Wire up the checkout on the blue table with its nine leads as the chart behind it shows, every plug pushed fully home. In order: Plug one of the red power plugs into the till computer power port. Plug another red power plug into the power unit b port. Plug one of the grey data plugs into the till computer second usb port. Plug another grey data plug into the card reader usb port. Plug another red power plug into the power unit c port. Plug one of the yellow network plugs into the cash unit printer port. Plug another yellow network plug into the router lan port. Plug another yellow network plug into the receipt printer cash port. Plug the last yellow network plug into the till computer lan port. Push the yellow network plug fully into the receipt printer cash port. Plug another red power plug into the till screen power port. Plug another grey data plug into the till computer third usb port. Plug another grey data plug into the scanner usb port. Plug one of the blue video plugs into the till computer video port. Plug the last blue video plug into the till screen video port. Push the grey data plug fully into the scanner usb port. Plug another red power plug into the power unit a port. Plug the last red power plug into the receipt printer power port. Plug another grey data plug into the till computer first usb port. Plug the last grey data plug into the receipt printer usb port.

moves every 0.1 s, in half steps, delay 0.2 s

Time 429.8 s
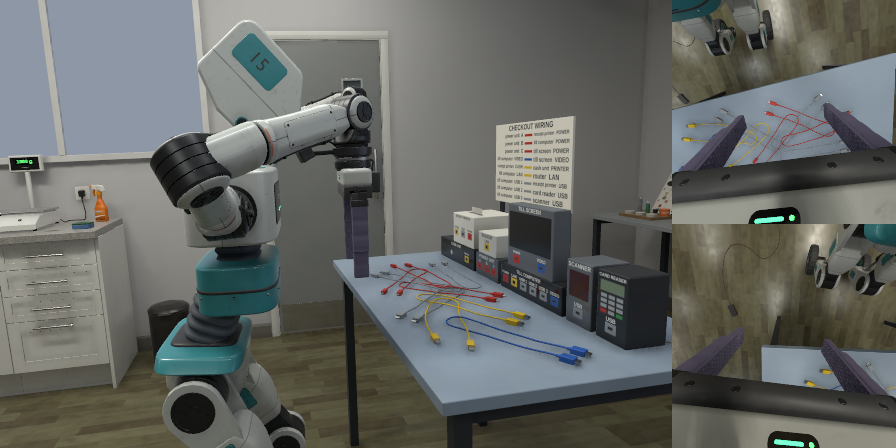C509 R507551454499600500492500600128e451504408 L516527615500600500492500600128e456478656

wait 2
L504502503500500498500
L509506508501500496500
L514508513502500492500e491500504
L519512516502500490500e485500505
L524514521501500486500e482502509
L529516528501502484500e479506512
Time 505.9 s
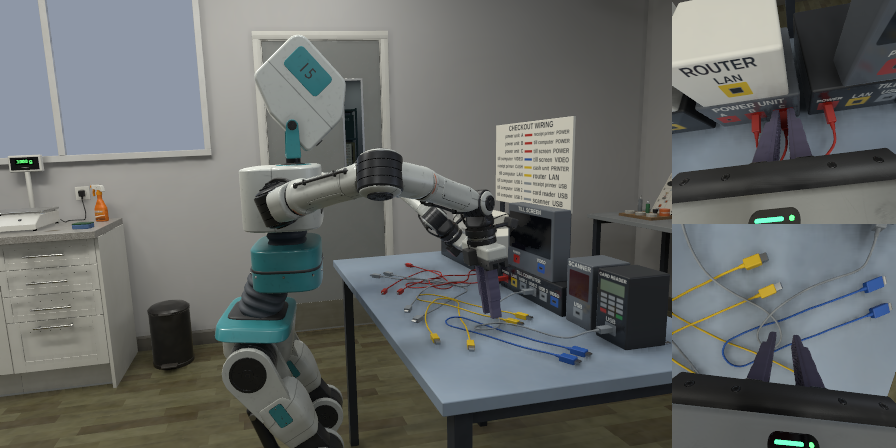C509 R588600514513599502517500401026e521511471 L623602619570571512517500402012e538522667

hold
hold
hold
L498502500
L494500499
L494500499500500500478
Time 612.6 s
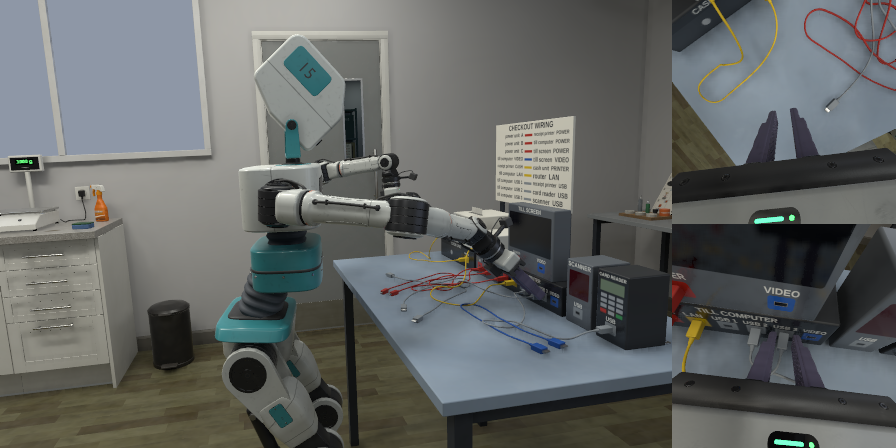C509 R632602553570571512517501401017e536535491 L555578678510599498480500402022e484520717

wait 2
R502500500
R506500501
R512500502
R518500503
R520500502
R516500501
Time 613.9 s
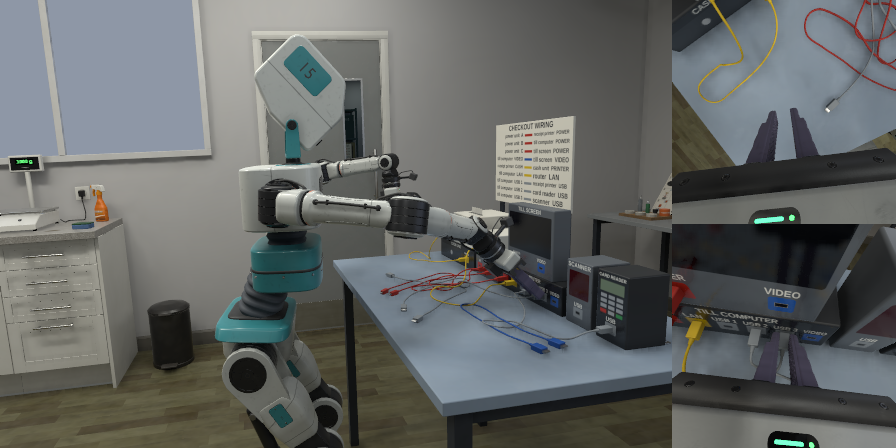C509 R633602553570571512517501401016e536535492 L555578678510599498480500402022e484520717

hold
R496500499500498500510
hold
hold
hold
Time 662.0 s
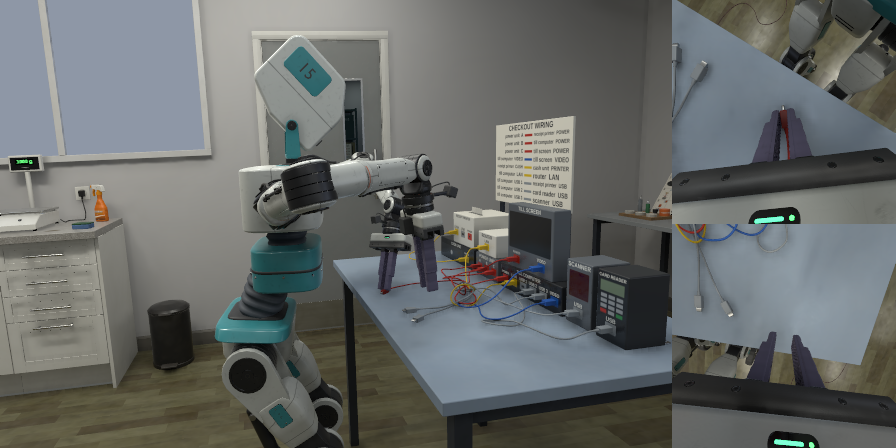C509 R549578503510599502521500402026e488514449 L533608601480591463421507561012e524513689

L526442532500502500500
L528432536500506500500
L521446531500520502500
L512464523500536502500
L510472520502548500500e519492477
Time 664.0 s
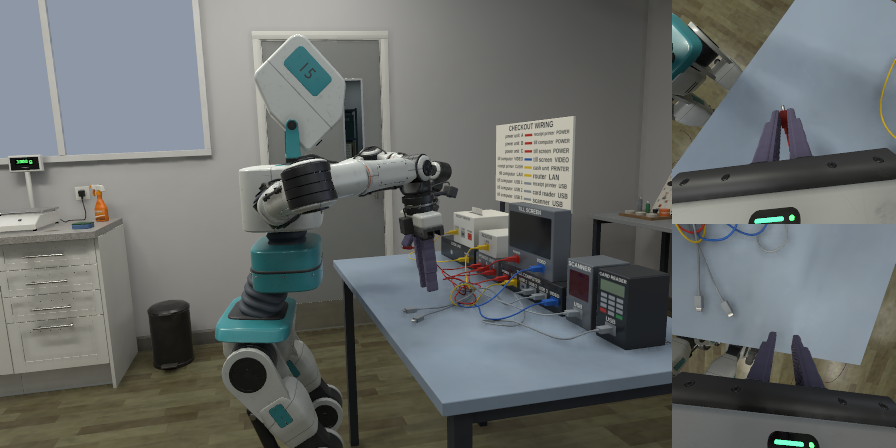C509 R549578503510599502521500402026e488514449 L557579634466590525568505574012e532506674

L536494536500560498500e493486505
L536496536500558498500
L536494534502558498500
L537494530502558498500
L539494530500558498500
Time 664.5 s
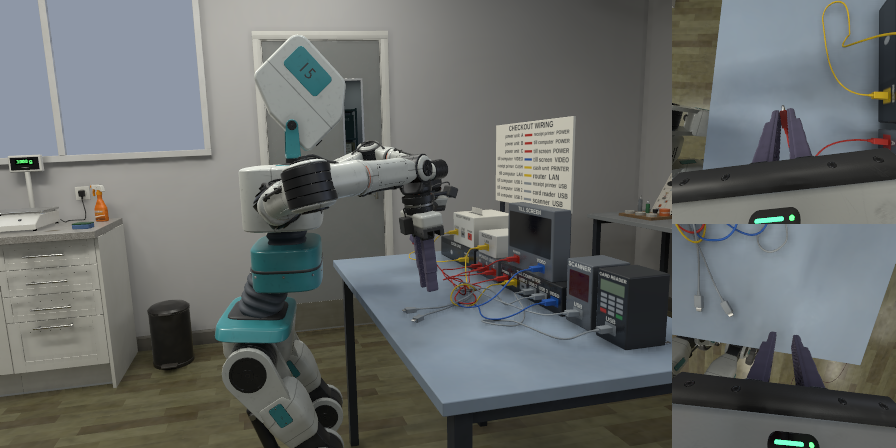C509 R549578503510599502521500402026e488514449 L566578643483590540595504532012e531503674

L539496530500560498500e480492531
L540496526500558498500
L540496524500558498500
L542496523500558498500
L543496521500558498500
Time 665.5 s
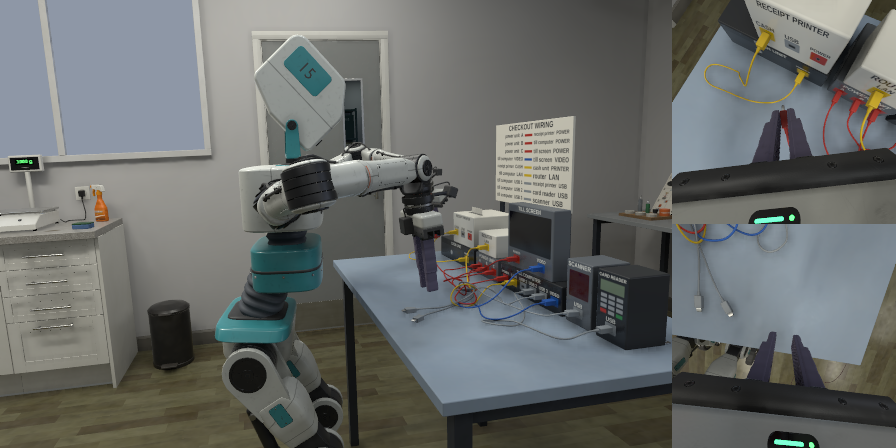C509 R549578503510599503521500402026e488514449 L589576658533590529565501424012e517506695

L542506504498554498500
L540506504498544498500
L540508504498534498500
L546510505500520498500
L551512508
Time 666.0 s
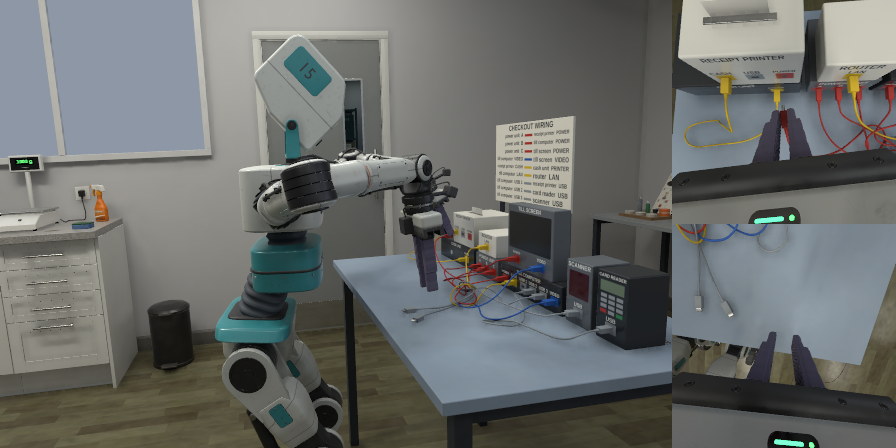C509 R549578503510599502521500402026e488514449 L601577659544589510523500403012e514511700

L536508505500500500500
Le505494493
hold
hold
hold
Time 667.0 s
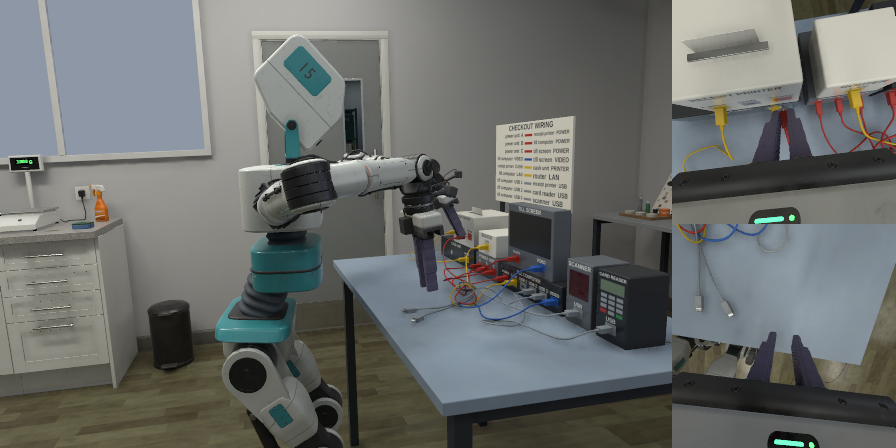C509 R549578503510599502521500402026e488514449 L611579661542590507517500401012e518512696

L514498503
L516500503
L523502507
L529502508
L527502507
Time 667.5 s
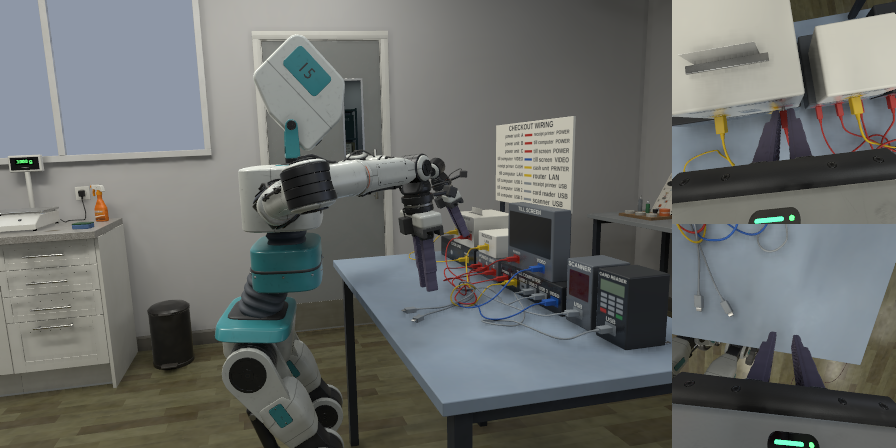C509 R549578503511599502521500402026e488514449 L614579661541591506516499401012e521512693

L519502506
L507502504
L500502502
L498502502
hold
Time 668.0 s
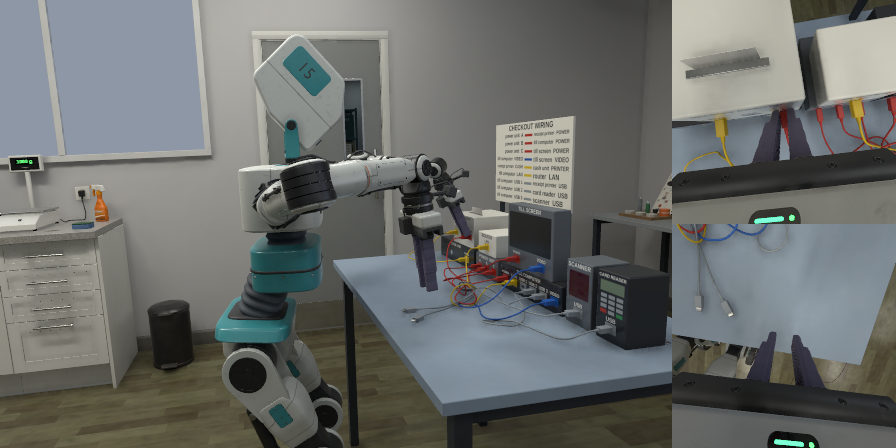C509 R549578503510599502521500402026e488514449 L614579662542591507517500401012e521513693

hold
hold
L504502503
L509502504
L518502503
L526502505
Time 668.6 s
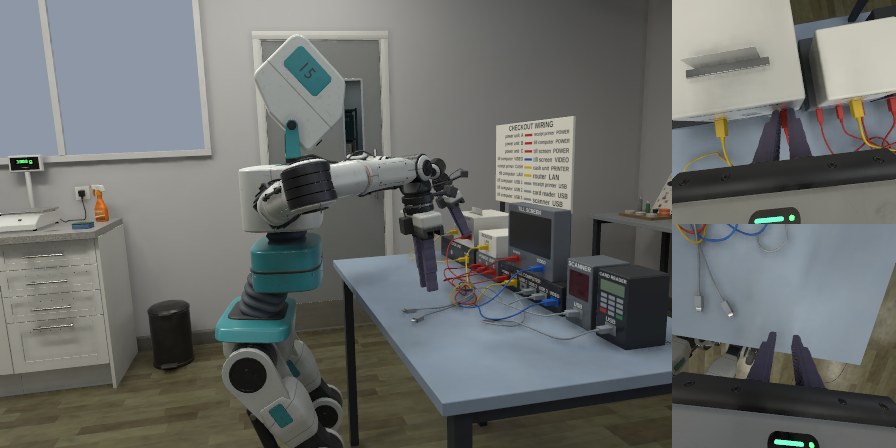C509 R549578503510599502521500402026e488514449 L614579662542591506516499401012e521513694

hold
L523502507
L511502504
L500502502
L498502502
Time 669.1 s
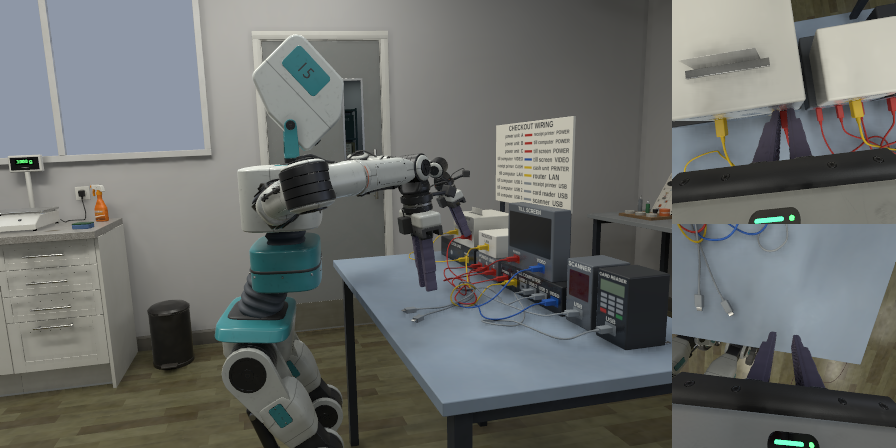C509 R549578503511599502521500402026e488514449 L614579662540591507517500401012e522513693

hold
hold
L490502500
L480502498e490492508
L470502496
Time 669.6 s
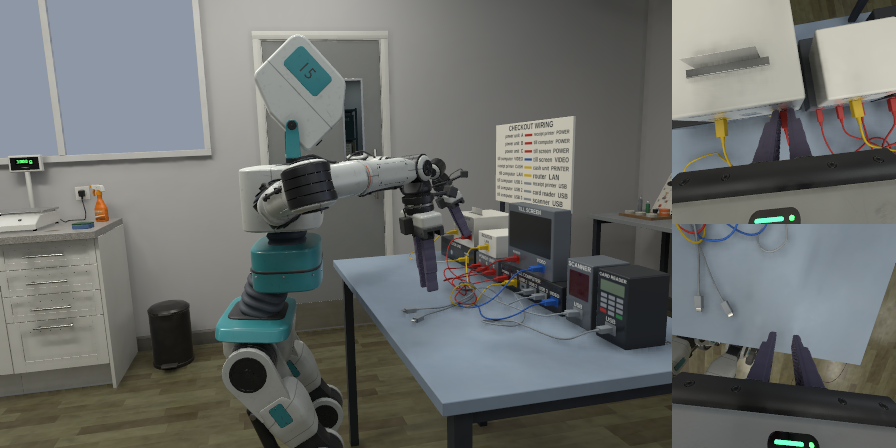C509 R549578503510599502521500402026e488514449 L614579662543590507516499401012e521513694

L466502495
L484500497
hold
L500500500500500502500
L498498500
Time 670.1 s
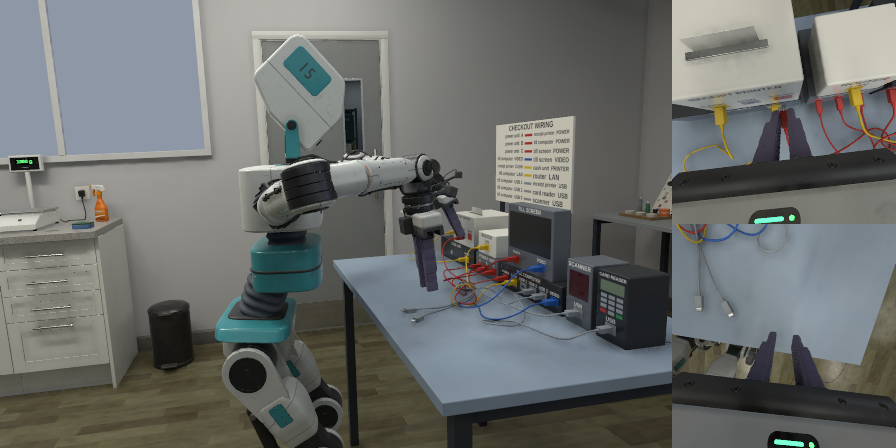C509 R549578503510599502521500402026e488514449 L609579661542590507517500401012e518512696

hold
L502500500
L508498502
L514496501500500502500
L514496501
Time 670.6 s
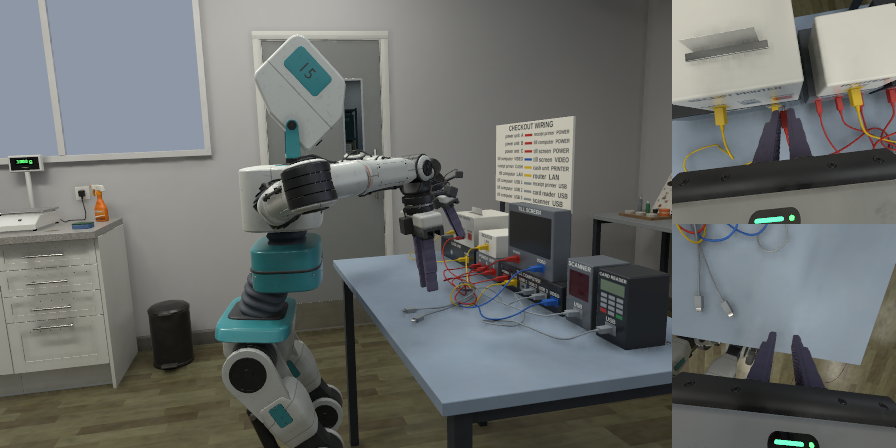C509 R549578503510599502521500402026e488514449 L610579661542591507517500401012e518512696

L512500502
L514502503500498500500
L516502503
L524502505
L529502506
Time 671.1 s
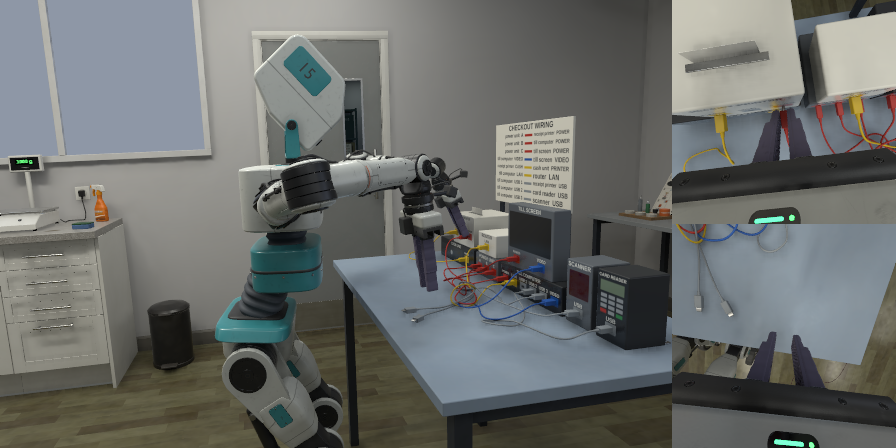C509 R549578503510599502521500402026e488514449 L613579661540591507517500402012e520512694

L527504507
L519504506
L507504504
L500504502
L498504502
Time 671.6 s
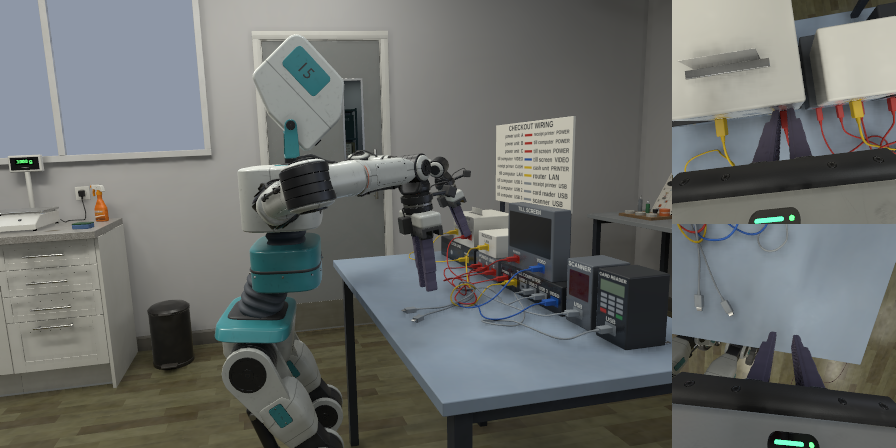C509 R549578503511599502521500402026e488514449 L614579662539592507518500402012e522513692

hold
hold
L504502503
L510502502
L518502503
L524502505
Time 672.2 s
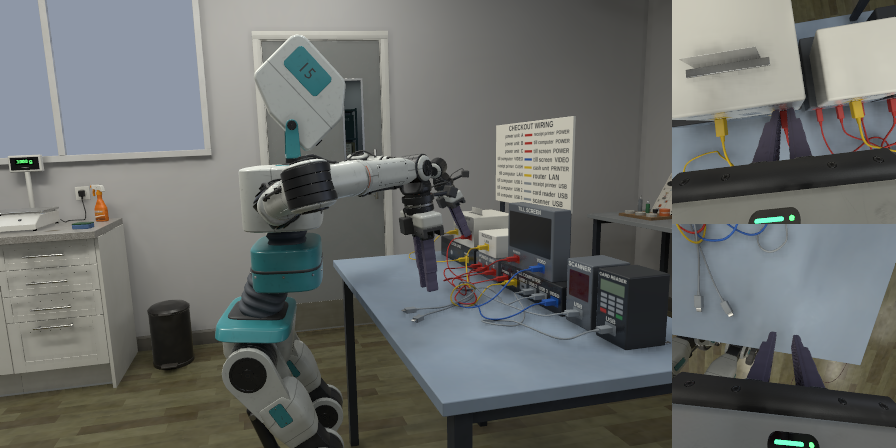C509 R549578503510599502521500402026e488514449 L614579662540591507517499402012e522513693

L525502507
L523504507501500496500
L511504504e495494503
L500504502
L498502502
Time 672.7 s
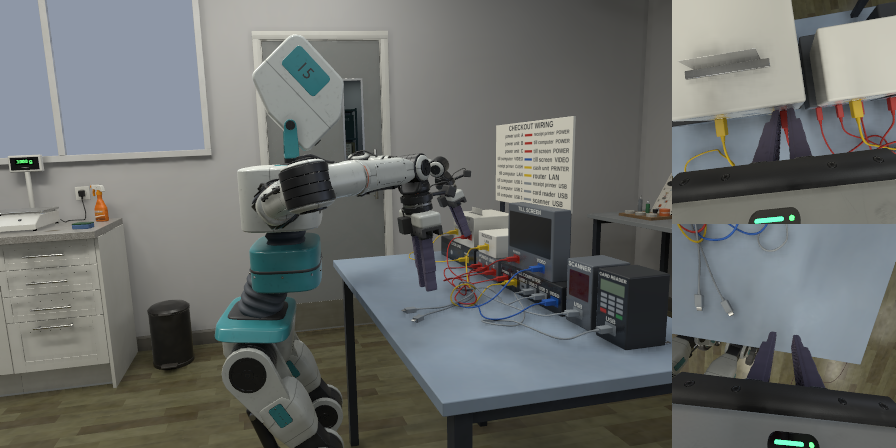C509 R549578503511599503521500402026e488514449 L614579662538592506517500402012e522512692

hold
hold
L500502500500500500510
hold
hold
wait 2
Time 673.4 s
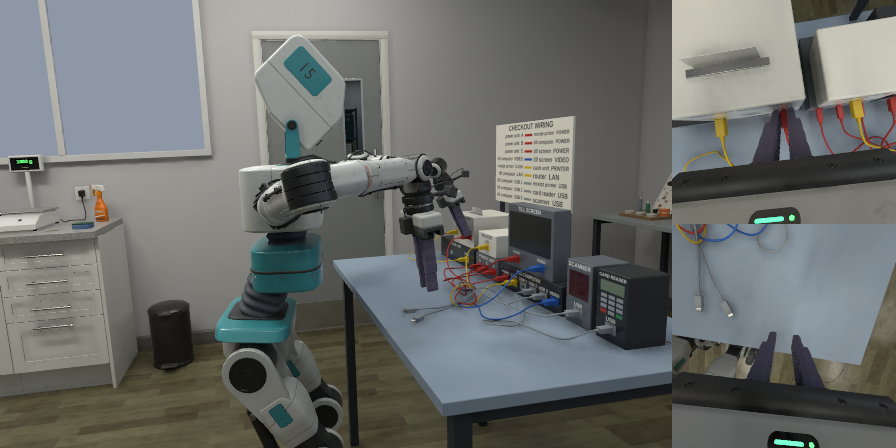C509 R549578503510599502521500402026e488514449 L614579662541591507517499401012e521512693

L500500500
L500500500
L496506501502500492500
L492510500503500486478
L494506499502500490500
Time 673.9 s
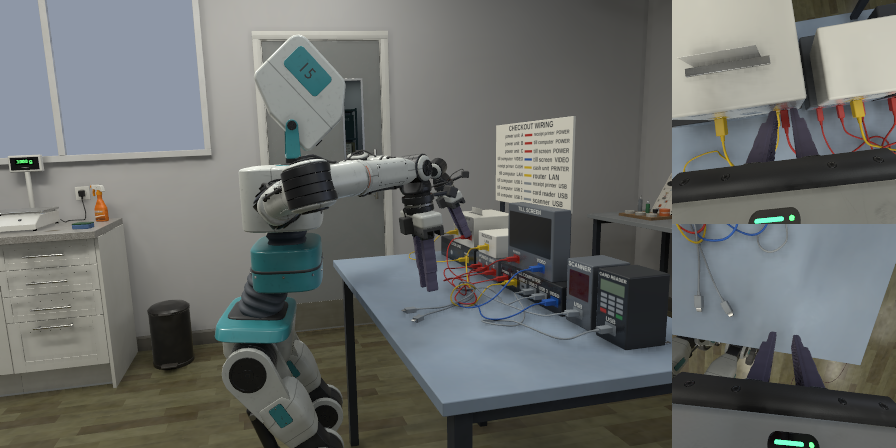C509 R549578503510599502521500402026e488514449 L614580662542590507517500402022e520512694

hold
hold
hold
hold
hold
L502502502
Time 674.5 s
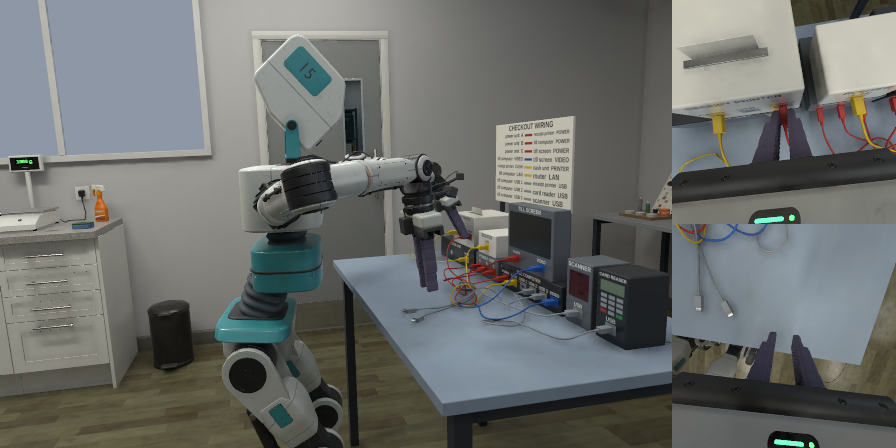C509 R549578503510599502521500402026e488514449 L613581661546588508517500401012e519513696

L506502503
L513502505
L519502506
L519502506
L517502505
L507502504
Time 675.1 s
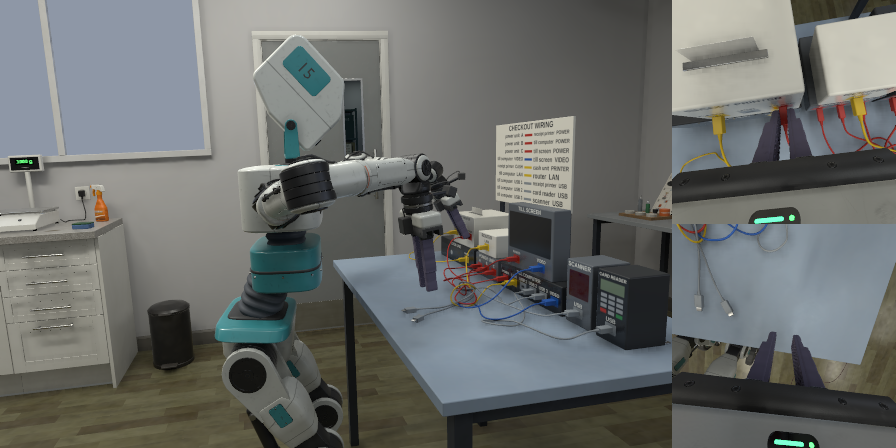C509 R549578503511599503521500402026e488514449 L613581661544589507517500401012e520513695

L499502504
L498502502
hold
hold
L500502502500500500510
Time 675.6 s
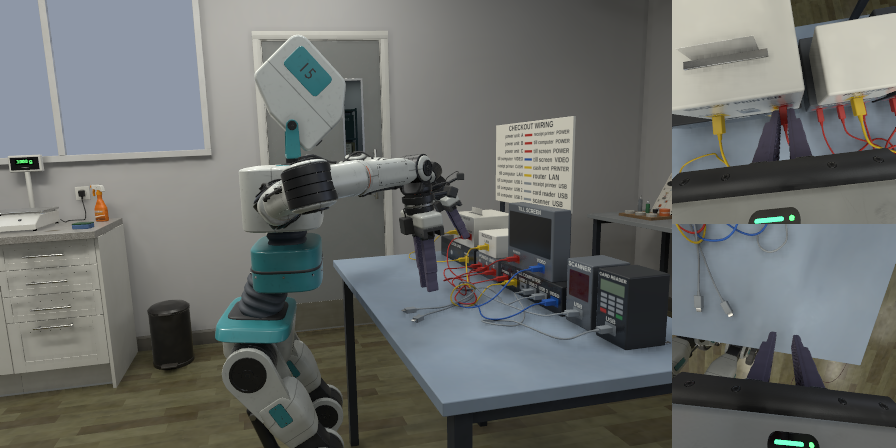C509 R549578503510599502521500402026e488514449 L613581661546588508517499401012e519513696

hold
hold
hold
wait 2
R503502507500492498500 L488486498
R507504518501476496500 L471466494
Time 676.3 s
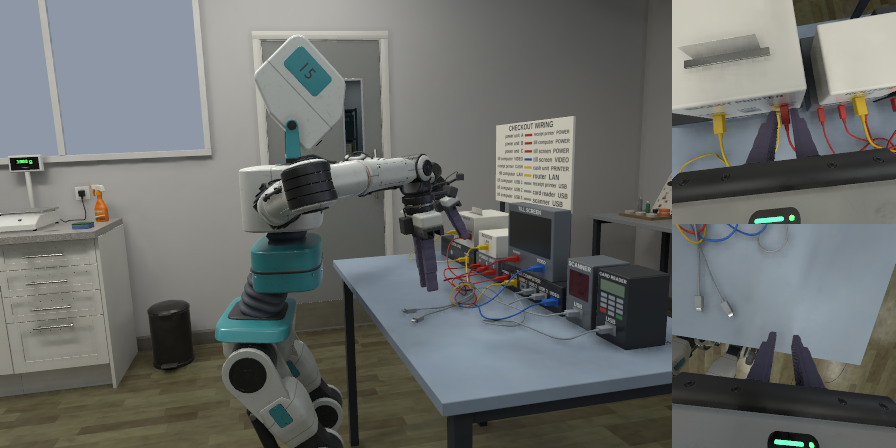C509 R549578503510599502521500402026e488514449 L613581662546588508517500402022e518513696

R506506530501460494500 L451452492499504504500e469474521
R509508536504450493500 L429448490498510510500
R511510539504448493500 L412456493499514516500
R510510541505446493500 L399472496498518520500
R510510543507444493500 L394488500498520522500
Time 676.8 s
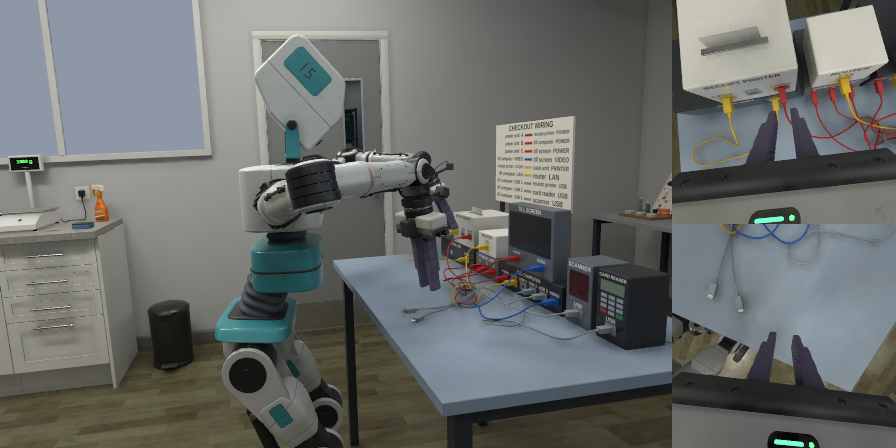C509 R551580510513599508551500414026e490514450 L600571660543590505513500401022e512509700

R510510543507444493500 L389498503500520522500e453506532
R510510543507446493500 L389502503500520522500e451506529
R508508542509446494500 L387506502502520523500e454510528
R508508542509444496500 L391510503502520521500e457516524
R508510540509444498500 L399516505502518521500e461518521
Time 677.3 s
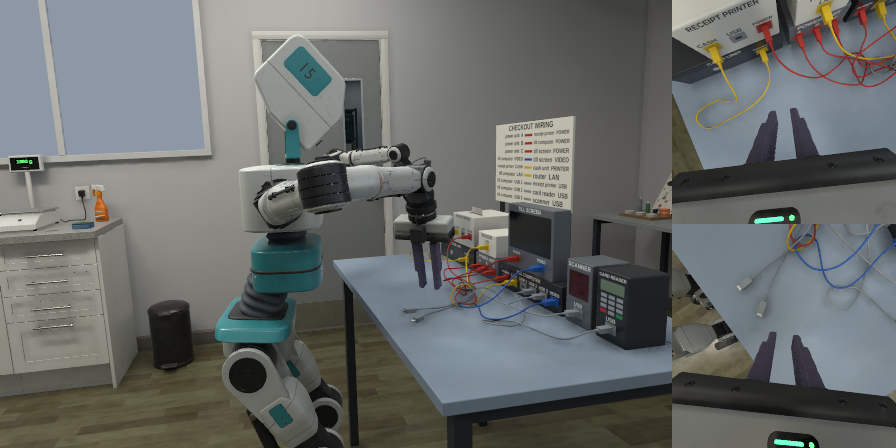C509 R554583523511597523590500456026e496514452 L568569660524597498493500400022e496511711

R506510542509444498500 L420530505502516519500e473518515
R506508542511444498500 L453548503501512515500
R504510540510446500500 L477546502502508509500
R504510540508446500500 L492522498501504504500
R502510539508444502500 L498504498
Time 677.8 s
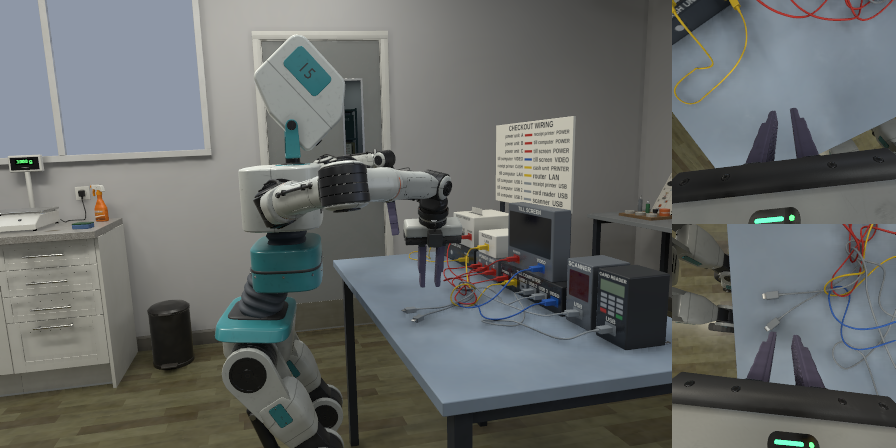C509 R555585533499594534600500503026e503515456 L550576660511599497480499402022e489515715

R503508537510444502500
R503510537509444504500
R503510537507446504500e555506550
R503508535507446505500e558506558
R504508533507444505500e555510562
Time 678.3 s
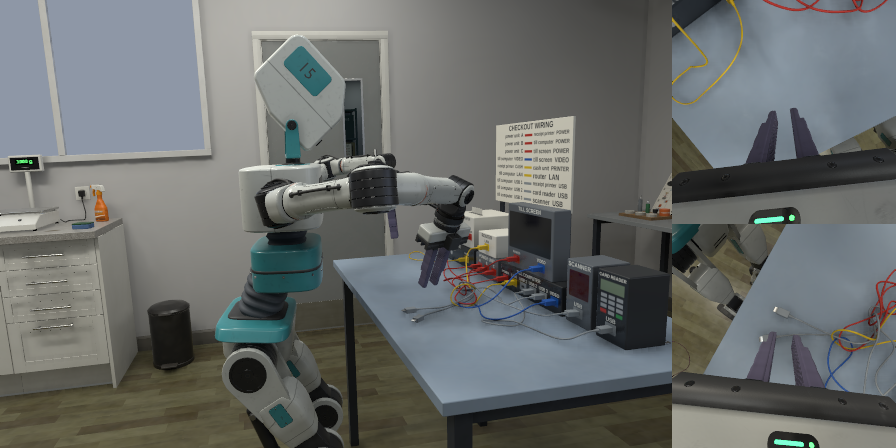C509 R556588545475590535582500557026e520518468 L550578660510599497479500402022e490516715

R504510533507444505500
R504510533505446507500
R504510533503446507500
R504510531502444509500
R505512527502444509500
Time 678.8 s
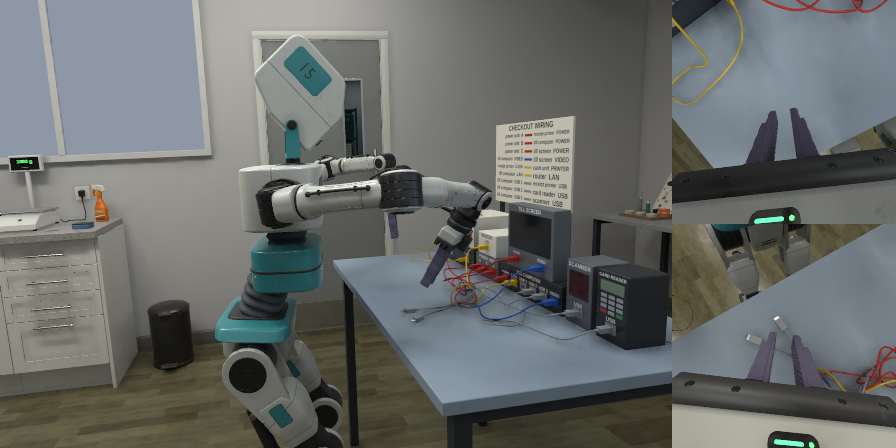C509 R557590554456586523546500589026e532521484 L550578660510599497479500402022e490516715

R507516526502446509500
R504522519500446508500
R502528509498450508500
R504532501499458506500
R502536498499468504500
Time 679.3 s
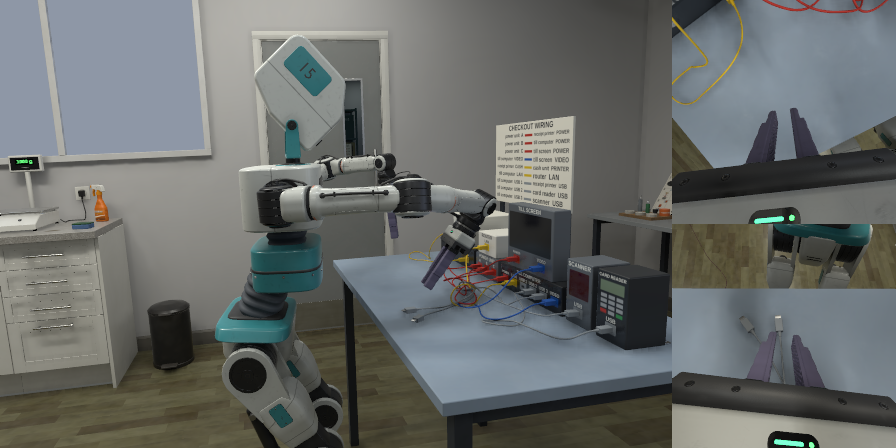C509 R558595560441581495491500600026e542528514 L550578660510599497479500402022e490516715

R500530498498482502500
R500514498498492500500
R500502498500498498500
R500500500
hold
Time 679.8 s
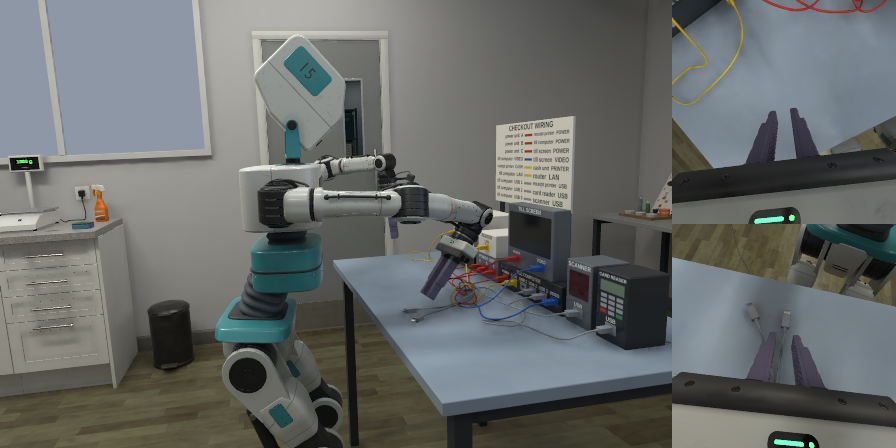C509 R558601560442580485475500597026e542532521 L550578660510599497479499402022e490516715

R486504497
R459510492500502500500e498488457
R445516489500504500500e496492446
R449524490
R463528493
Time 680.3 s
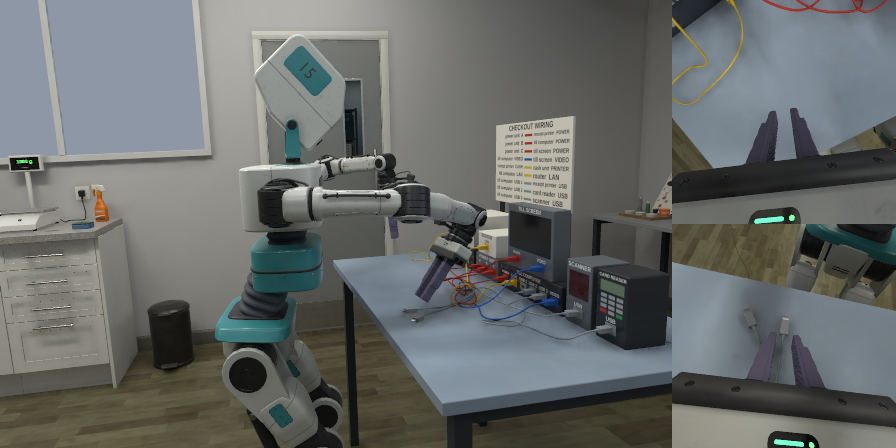C509 R552603559442580486476500597026e542531516 L550578660510599497479499402022e490516715

R480528496
R492522498500502500474
R498512500
hold
hold
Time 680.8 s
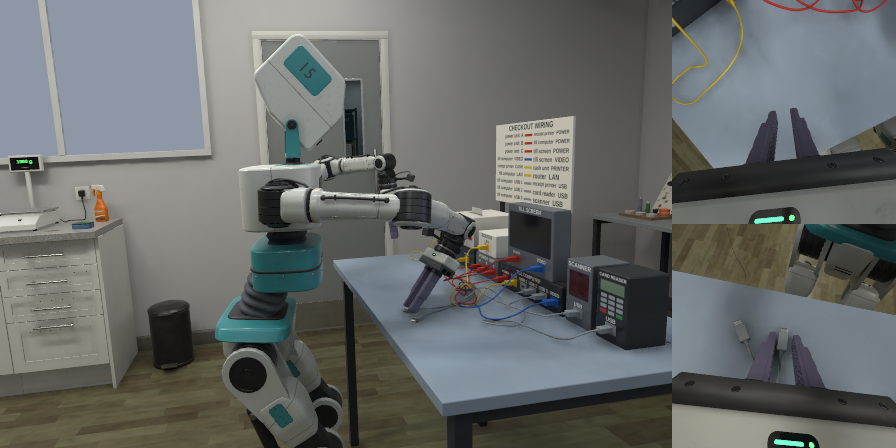C509 R545609557442580486477500597026e541533509 L550578660510599497479499402022e490516715

hold
hold
R506490499
R518472503
R533450509
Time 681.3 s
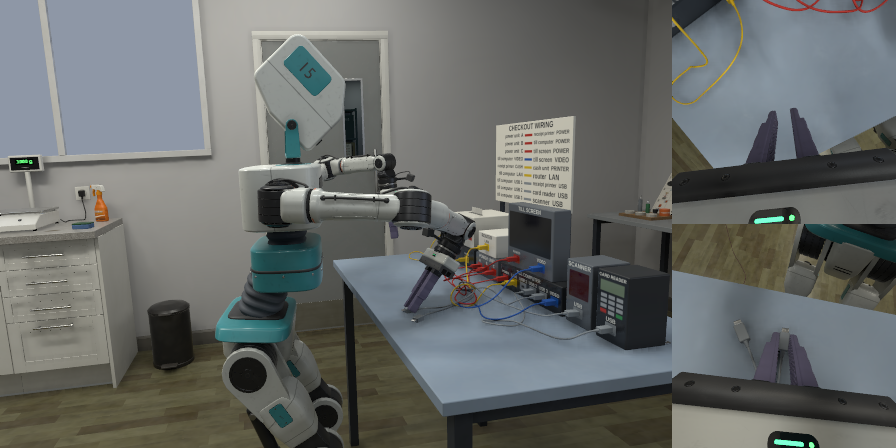C509 R546609557442580486477500597016e541533509 L550578660510599497479499402022e490516715

R545434511
R539436508500510500500
R520456502500526500500
R505470493500542500500
R499470484502552500500
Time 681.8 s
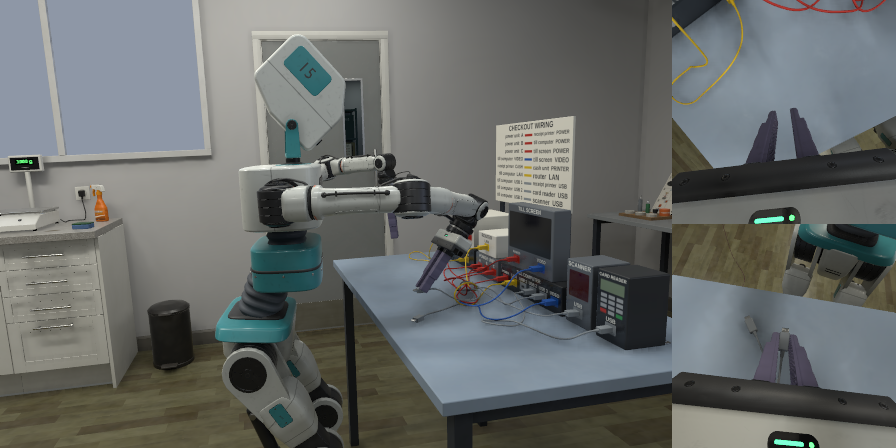C509 R554595559441580490483500599016e542528514 L550578660510599497479499402022e490516715

R498466477502558500500e475478409
R497464473502558500500
R496466471502558502500
R498468469502558502500
R504472470500558500500
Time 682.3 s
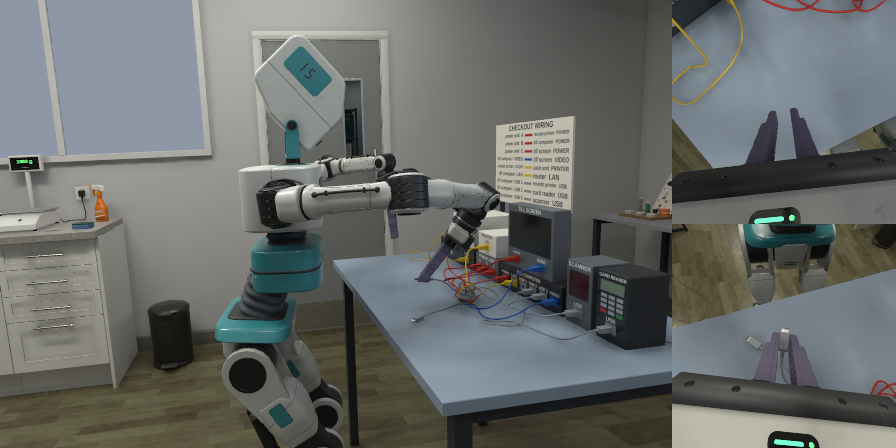C509 R554585553445580524539500592016e535522488 L550578660510599497479499402022e490516715

R509478473500558500500
R514484478502558500500e448492435
R520490481502558500500e448492443
R525496489500560500500e450492452
R532500494500560500500
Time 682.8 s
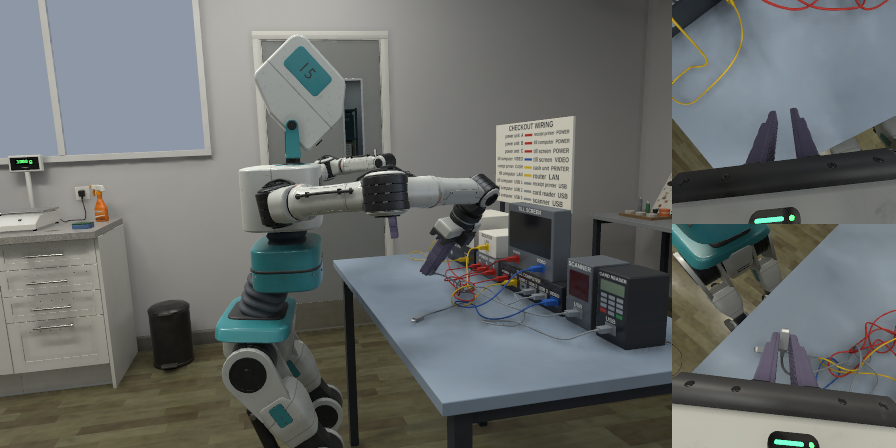C509 R558579546466580550582500557016e520520468 L550578660510599497479499402022e490516715

R538504501502558500500
R545506509502558500500
R550510516500558500500
R557512523500558498500
R561514530500560498500
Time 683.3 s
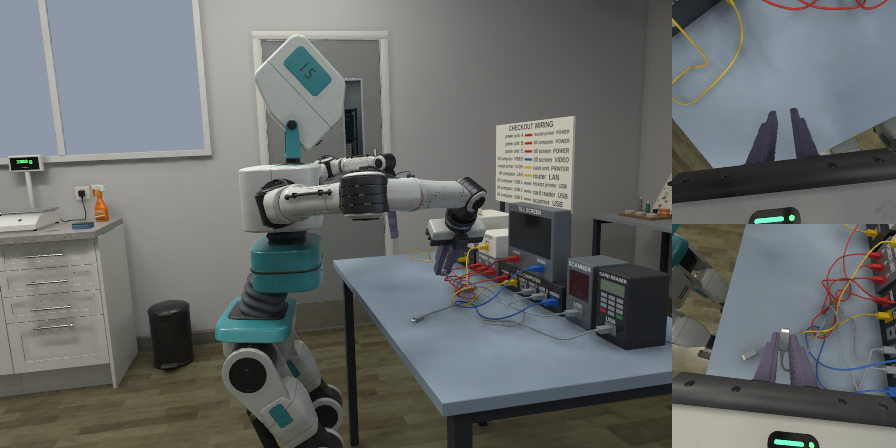C509 R567580547494580560600500510016e513520461 L550578660510599497479499402022e490516715

R566516535500560500500e520476520
R572518541500558498500e535464538
R575520545500558498500
R574522547500560500500
R575524545500558500500
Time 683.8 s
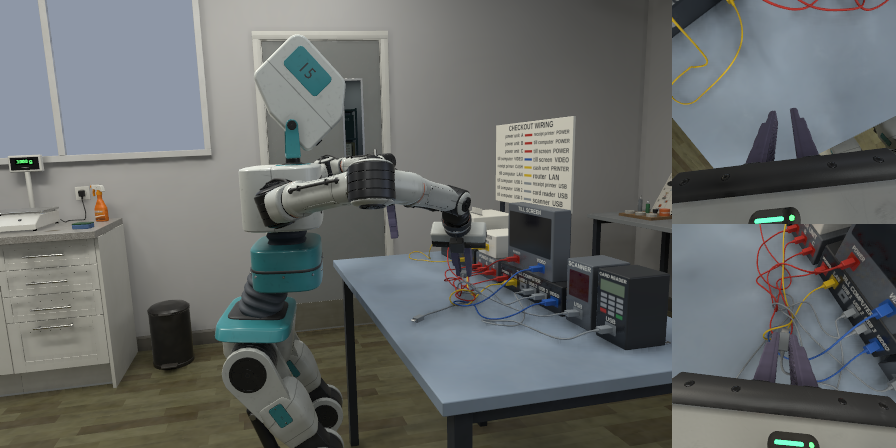C509 R587586558530580553587501451016e519513468 L550578660510599497479500402022e490516715

R575526545498558498500e560478591
R575526545498558498500e559500595
R573526543500560498500
R568524536500558498500
R558522526498552498500
